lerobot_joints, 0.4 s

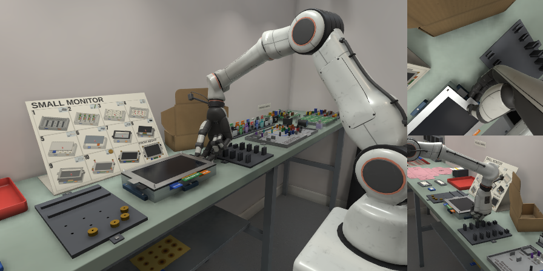R joints 13 29 85 -14 94 36, 619 -1 44, -19 80 -58, 1 -59 -81, 16, tips 21 47 177, 33 84 178, 10 85 178, -14 58 88, -31 57 80. Torso joints 405. Base. Camera 30 610 339, 66 -71 -25, -73 -68 -2
{"j1.pos": 12.6, "j2.pos": 29.0, "j3.pos": 84.6, "j4.pos": -13.8, "j5.pos": 94.2, "j6.pos": 36.5, "grip.pos": 12, "thumb_x.pos": 21.2, "thumb_y.pos": 46.9, "thumb_z.pos": 176.6, "index_x.pos": 33.2, "index_y.pos": 84.0, "index_z.pos": 178.0, "middle_x.pos": 10.0, "middle_y.pos": 84.9, "middle_z.pos": 178.2, "ring_x.pos": -14.4, "ring_y.pos": 57.8, "ring_z.pos": 88.0, "little_x.pos": -30.9, "little_y.pos": 56.7, "little_z.pos": 80.0, "t1.pos": 405.1, "forward.pos": 0.0, "left.pos": 0.0, "turn_left.pos": 0.0}

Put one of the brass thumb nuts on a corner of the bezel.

{"j1.pos": 13.1, "j2.pos": 29.1, "j3.pos": 84.1, "j4.pos": -14.2, "j5.pos": 94.7, "j6.pos": 35.9, "grip.pos": 11, "thumb_x.pos": 21.4, "thumb_y.pos": 48.3, "thumb_z.pos": 176.6, "index_x.pos": 33.1, "index_y.pos": 84.1, "index_z.pos": 178.0, "middle_x.pos": 8.8, "middle_y.pos": 84.8, "middle_z.pos": 178.1, "ring_x.pos": -14.4, "ring_y.pos": 57.8, "ring_z.pos": 92.9, "little_x.pos": -30.5, "little_y.pos": 56.1, "little_z.pos": 84.1, "t1.pos": 405.2, "forward.pos": 0.0, "left.pos": 0.1, "turn_left.pos": 0.0}
